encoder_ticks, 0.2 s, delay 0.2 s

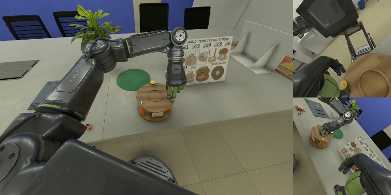R joints 130 67 -96 89 -55 89 152, 423 -321 344, -2 -1 -100, 51 86 -2, 36, tips 15 21 125, 23 72 125, 6 73 125, -10 40 66, -22 39 60. L joints 96 17 -88 73 131 -101 -98, 426 33 167, 0 -1 -100, 93 36 -1, 43, tips 15 -18 124, 24 -76 125, 6 -76 125, -10 -41 66, -22 -40 59. Torso joints 296. Base. Head 20 50. Camera 94 23 510, 60 22 -77, 34 -94 0
3521,2812,951,3065,1427,3066,3773,36,15,21,125,23,72,125,6,73,125,-10,40,66,-22,39,60,3136,2241,1046,2875,3541,896,935,43,15,-18,124,24,-76,125,6,-76,125,-10,-41,66,-22,-40,59,296,0,0,2048,2277,2621

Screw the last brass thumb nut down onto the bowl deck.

3521,2813,952,3064,1427,3067,3771,36,15,21,125,23,72,125,6,73,125,-10,40,65,-21,39,60,3163,2547,1016,3126,3549,1105,1208,43,15,-18,124,24,-76,125,6,-76,125,-10,-41,65,-21,-39,59,296,0,0,2048,2277,2621
